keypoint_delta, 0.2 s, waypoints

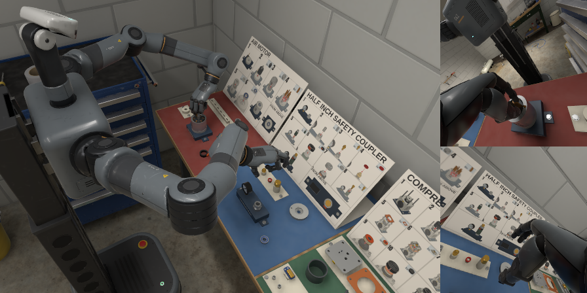R 162 863 751, 32 94 10, 91 -34 24, 78, tips 17 -1 123, 28 94 125, 6 94 125, -13 40 67. L -93 937 1130, -8 99 -7, 56 10 83, 0, tips 15 -36 124, 25 -59 123, 6 -44 75, -13 -40 67. Base. Camera 1861, 0 71 70, 100 0 0

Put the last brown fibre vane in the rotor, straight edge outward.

R500500500496501499504498501t500500500i500500500m500500500r500500500 L500500500t501498500i500501500m500500500r500500499 B500500500
